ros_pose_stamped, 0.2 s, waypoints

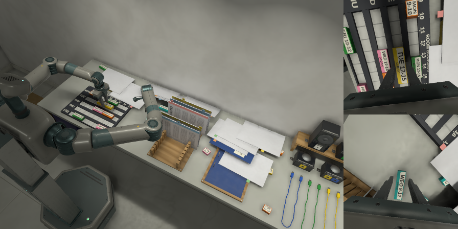R 632 -345 63, 0 0 -100, 83 56 0, 54. L 571 19 51, 0 0 -100, 100 1 0, 35. Base. Camera -234 -987 1387, 56 30 -77, 49 -87 2
right_pose: {position: {x: 0.6316, y: -0.3445, z: 0.0631}, orientation: {x: 0.469, y: 0.883, z: 0.000, w: 0.000}}
right_gripper: {position: 0.0539}
left_pose: {position: {x: 0.5712, y: 0.0193, z: 0.0508}, orientation: {x: -0.702, y: -0.712, z: 0.000, w: 0.003}}
left_gripper: {position: 0.0350}
base: {forward: 0.0000, left: 0.0000, turn_left: 0.000}

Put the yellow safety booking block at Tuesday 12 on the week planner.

left_pose: {position: {x: 0.5711, y: 0.0202, z: 0.0408}, orientation: {x: -0.699, y: -0.715, z: -0.001, w: 0.002}}
left_gripper: {position: 0.0251}
base: {forward: 0.0007, left: -0.0003, turn_left: 0.000}
